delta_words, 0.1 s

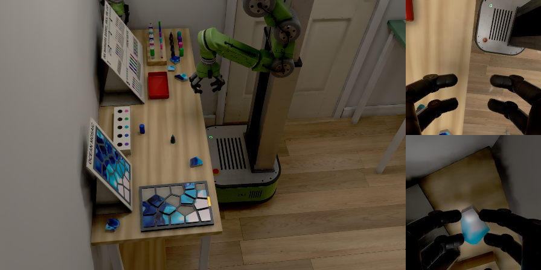R -365 1237 1801, -1 100 0, 25 1 97, 21, tips 18 -22 131, 18 15 130, -18 22 130, -18 -21 131. L 65 1176 1287, 0 100 0, 98 0 21, 40, tips 19 28 131, 18 -28 130, -18 -28 131, -18 28 130. Base. Camera 1302, 3 75 66, 100 -4 0

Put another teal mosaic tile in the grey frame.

R right 6 up 54 away 3 cw 15 tipright 1 close 15t500506497i500492496m500490495r500509495 L right 0 tipaway 0i500500500m500500500r500500500 B500500500
